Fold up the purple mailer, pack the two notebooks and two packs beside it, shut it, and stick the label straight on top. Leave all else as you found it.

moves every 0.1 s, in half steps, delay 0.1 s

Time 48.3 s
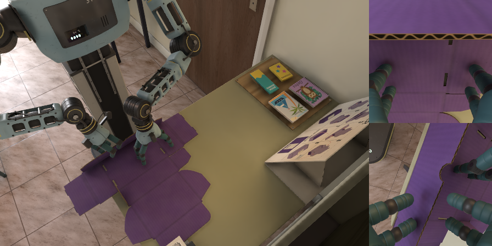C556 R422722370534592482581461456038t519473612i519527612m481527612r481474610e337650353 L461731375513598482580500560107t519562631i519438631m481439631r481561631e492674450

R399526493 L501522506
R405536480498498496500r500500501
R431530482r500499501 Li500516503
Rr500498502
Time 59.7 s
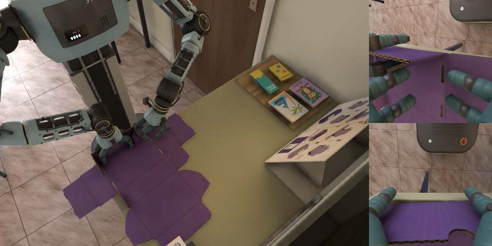C556 R423732377498600503580500560096t519444631i519556631m481558631r481441630e359650347 L455729388457584467567554551044t519528612i519467616m481473611r481527612e502674478

Ri500500499m500499501 L608492514505500494500i500502497
Rr500516503 L621490494508500489500i500504496
Rr500517503 L618496460511500485500
Rm500498501 L605504431511500485500i500502498
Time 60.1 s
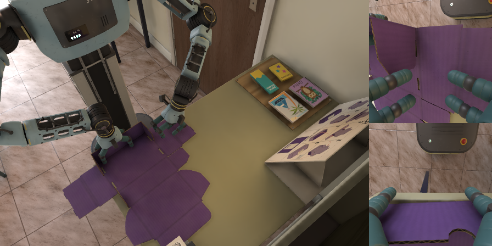C556 R423732377498600503580500560096t519444631i519556631m481558631r481441630e359650347 L472728389460586469569551552040t519528612i519471613m481473612r481527612e508669481

Rr500518502 L584512408509500487500
Ri500501501r500518503 L565518401508500489500
Rr500518503 L541514423
Ri500500501m500496502r500519503
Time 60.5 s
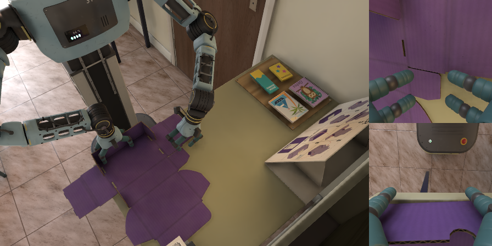C556 R423732377498600503580500560097t519444631i519557631m481558630r481442630e359650347 L486730376465590474572544554039t519528612i519472612m481473612r481527612e508668467

hold
Rm500495502 L502502497
Rr500520503
Ri500499500m500494502
Ri500498500
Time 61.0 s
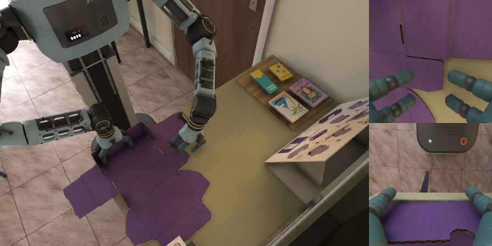C556 R423732377498600503580500560097t519444631i519557631m481559631r481442630e359650347 L487730372467591475573542555039t519528612i519472612m481473612r481527612e506668461

Rm500493502r500521503
L501502498
Rm500492502r500522503
hold
Rm500491502r500523503 L501502498
hold
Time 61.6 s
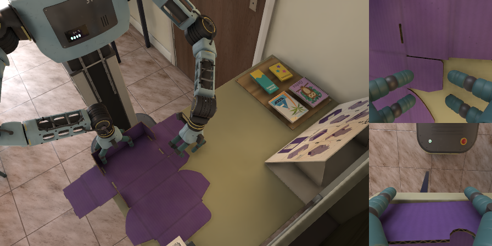C556 R423732377498600503580500560095t519444631i519555631m481558631r481442630e359650347 L488731372467591475573542555039t519528612i519472612m481473612r481527612e506668461

Ri500501500m500490502
Rr500524503 L500500500
hold
Rm500489502r500525503 L497504500500498500500
L494510501
Rm500488502 L491516499500496500500
Rr500526503 L488518499500496500500
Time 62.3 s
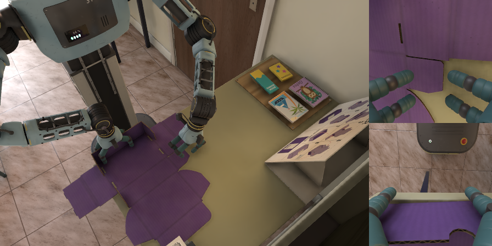C556 R423732377498600502580500560096t519444631i519556631m481558630r481442630e359650347 L487732372467591474572542555039t519528612i519472612m481473612r481527612e506668461

Rm500488503 L488516496500496500500
Rm500487503r500527503 L488512493
L489506492
Rm500486503 L487502491
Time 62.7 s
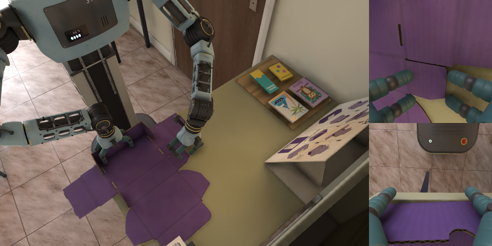C556 R423732377498600502580500560096t519444631i519556631m481558630r481443631e359650347 L485734371467591474571542557039t519527612i519472612m481473612r481527612e504669461

Rr500527503 L489498492
Rm500485503 L490488493
L492480494
Rm500485503 L492472494
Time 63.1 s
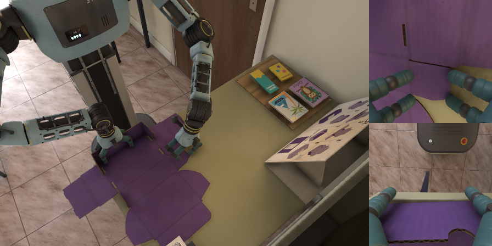C556 R423732377498600502580500560096t519444631i519556631m481558631r481444631e359650347 L484733370468591474571542557039t519528612i519472612m481473612r481528612e504669460

L489464492
Rm500485503 L484458488t500499499
L477454484r500499499
R496518505m500484503 L471454479
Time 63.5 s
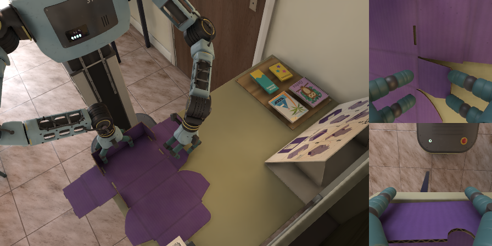C556 R423732377498600502580500560096t519444631i519556631m481557631r481444631e359650347 L483728369468591474571542557039t519528612i519472612m481473612r481528612e505668459

L466456475t500499499
L461462469
L476480482
L504502505
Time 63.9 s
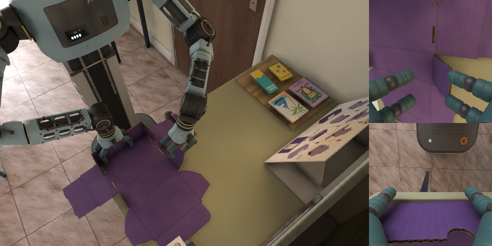C556 R423732377498600502580500560096t519444631i519556631m481557631r481444631e359650347 L479720366468591474571541557038t519527611i519472612m481473612r481527611e505667456

Rm500484503 L533524529496498505500
L556534546494498508500
L557530544491500509500t500501501
Rm500483503r500525502 L539520531
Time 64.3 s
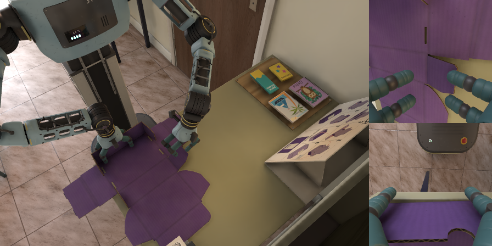C556 R423732377498600502580500560096t519444631i519556631m481557631r481445631e360650347 L483723370466590472570544556038t519527611i519472612m481473612r481527611e506667460

L518510516498500503500
hold
Rm500483503
hold
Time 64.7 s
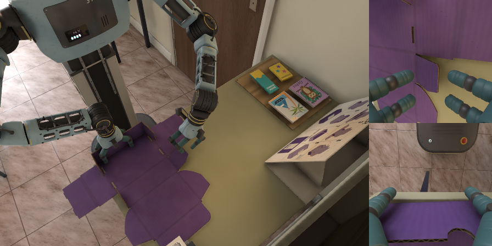C556 R423732377498600502580500560096t519444631i519556631m481557631r481445631e359650347 L487725373464588470569547555039t519528612i519472612m481473612r481527611e507667465

hold
Rr500524502 L509516491499500502500t500491497i500509497m500510498r500490498
Rm500482503 L516530482498500503500
L522542474496502505500t500492498i500509498
Ri500501500 L520544470t500498499i500503498m500503498r500497498
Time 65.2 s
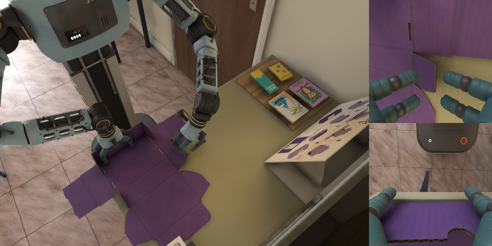C556 R423732377498600502580500560096t519444631i519556631m481557631r481444631e359650347 L488728371463588470568548555025t519520610i519479610m481480610r481520610e507668464

L499536464t500495497i500508496m500508495r500492495
L475524462t500498499i500503498m500504498r500496498
L470514470501500496500t500495497i500507496m500507496r500493496
Ri500500499m500482502 L477504481505500494500t500500501i500499502m500498502r500503502
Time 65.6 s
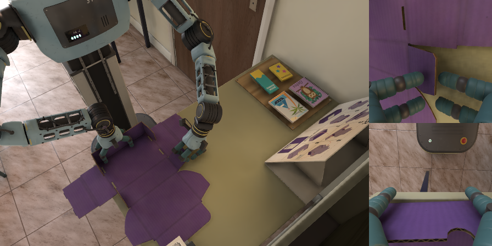C556 R423732377498600502580500560096t519444631i519557631m481557631r481444631e359650347 L488733366461587470568549554015t519516608i519485607m481486607r481514607e503669457

L479482482511500485500
L474460478516500477500r500504503
Rr500523502 L461450469520500473500t500501501
Ri500501500m500482502 L451452459521500471500
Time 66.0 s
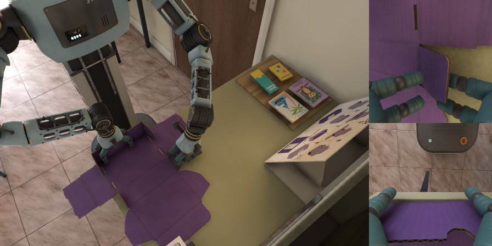C556 R423732377498600502580500560096t519444631i519556631m481556631r481444631e359650347 L484730363468592475572540556016t519517609i519484609m481484609r481516609e502668453

L443468453518498479500
L438484450511498485500
L437504451
L440520454502500497500t500499500
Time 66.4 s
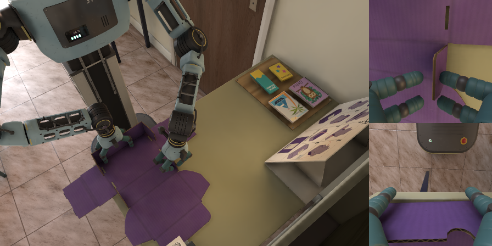C556 R423732377498600502580500560096t519444631i519557631m481556631r481444631e360650347 L475726355479596483575527560017t519517609i519484609m481484609r481516609e497664441

L448540460
L458550467
Ri500500501 L471544479
L487524491
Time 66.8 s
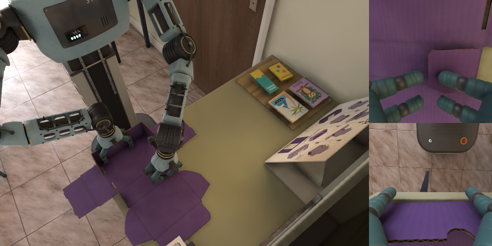C556 R423732377498600502580500560096t519444631i519557631m481556631r481445631e360650347 L467732349480597484576526560016t519517609i519484609m481484609r481516609e488663433

Rm500482503r500522502 L510486510
Ri500499500r500522501 L531456525t500499499e552498530
L554448542
L564456554
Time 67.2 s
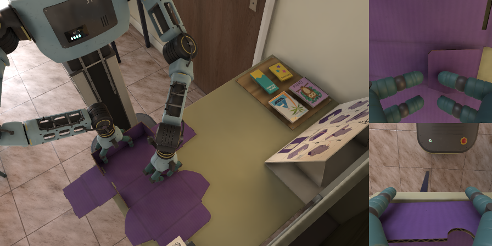C556 R423732377498600502580500560096t519444631i519557631m481556631r481445631e360650347 L469730350480597484576526560016t519516609i519484609m481484609r481516609e488663433

Rr500521502 L551474566508500493500
L526490573515500483500t500501500
L495500578524500470500t500501501
L477504575530500465500
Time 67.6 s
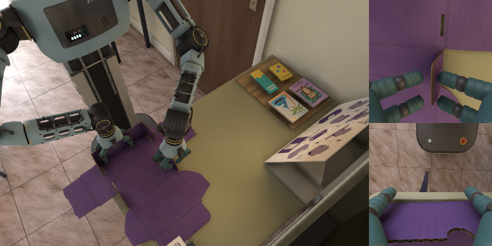C556 R423732377499600503580500560096t519444631i519556631m481555631r481445631e359650347 L476726361485598487577519561016t519516608i519484609m481484609r481516609e498664441

Rr500520503 L477502555524500470500
L485502531516500482500
Rr500519503
Rm500483503
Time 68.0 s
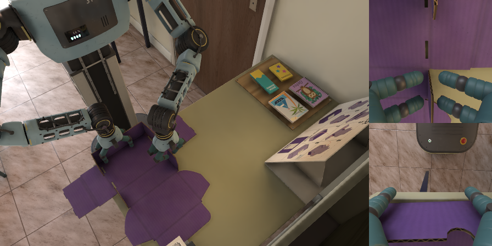C556 R423732377498600502580500560096t519444631i519556631m481555631r481445631e359650347 L473726369500600499578501562017t519517609i519484609m481484609r481516609e498664442

hold
Rr500519503
Rm500484502
R491516509r500518503
R488514513
R481512519m500485502 L498500503
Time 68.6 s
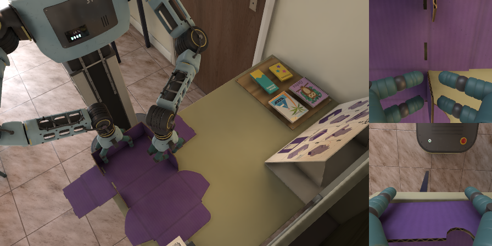C556 R424732377498600502580500560096t519444631i519556631m481555632r481445631e359650347 L473726369500600500578500562017t519517609i519484609m481484609r481516609e497664441

R479512522 L496498505
R483512520i500500499r500517502 L495498506
R489512512m500487502r500516502 L495498506
R497516500r500515502
